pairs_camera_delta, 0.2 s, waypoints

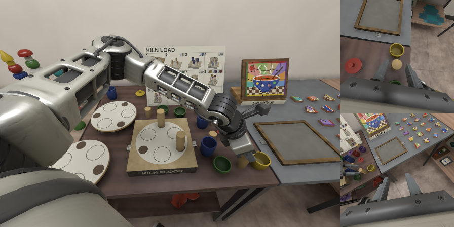R 486 130 125, 16 14 98, 97 17 -18, 44. L 244 116 428, 60 60 52, -3 67 -74, 46. Base. Head 32 42. Camera 472, 0 -74 -68

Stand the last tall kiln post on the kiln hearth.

R: position x=+0 y=+0 z=+0 | L: position x=+7 y=+13 z=+12 rotation rx=+0.0 ry=+0.1 rz=-0.1 | base forward=+0 left=+0 turn_left=+0.0 | head pan=+0.1 tilt=-0.1
